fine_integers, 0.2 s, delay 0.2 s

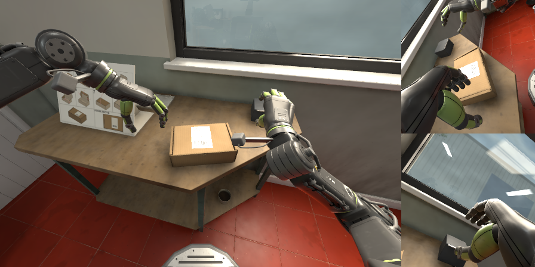R 492 -196 196, 81 -8 -58, 56 -18 81, 59, tips 15 10 125, 21 84 125, 4 84 126, -12 85 122, -28 87 109. L 419 153 193, -4 -2 -100, -30 95 0, 66, tips 15 -6 125, 21 -87 125, 4 -87 126, -13 -87 122, -27 -89 109. Base. Head 0 44. Camera 104 0 461, 72 0 -69, 0 -100 0
49243,-19610,19574,18315,14590,8592,5931,1460,981,12463,2104,8430,12537,436,8395,12571,-1245,8462,12175,-2787,8710,10880,41872,15327,19265,4684,-30658,166,6552,1489,-628,12452,2116,-8653,12525,396,-8707,12558,-1261,-8688,12187,-2725,-8915,10922,0,0,0,-1,7597

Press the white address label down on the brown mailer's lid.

49340,-19843,19709,18325,14566,8593,5945,1465,976,12464,2100,8450,12537,440,8402,12566,-1242,8482,12176,-2865,8680,10943,41762,16178,19659,4679,-30625,85,6564,1496,-636,12454,2113,-8671,12525,400,-8770,12549,-1258,-8706,12188,-2720,-8875,10943,16,-2,2,2,7598
